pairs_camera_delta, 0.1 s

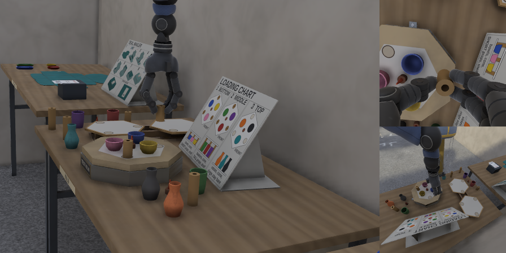R -96 -62 1526, -6 96 25, 87 -7 49, 17, tips 0 -20 175, 15 20 177, -15 20 178. Base. Camera 507, 7 -97 -25

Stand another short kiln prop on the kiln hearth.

position x=-2 y=+31 z=-37 rotation rx=-0.7 ry=+4.7 rz=+1.5 grip=-15 thumb thumb_x=+0 thumb_y=+9 thumb_z=-3 index index_x=+0 index_y=-7 index_z=-2 middle middle_x=+0 middle_y=-7 middle_z=-2 | base forward=+0 left=+0 turn_left=+0.0
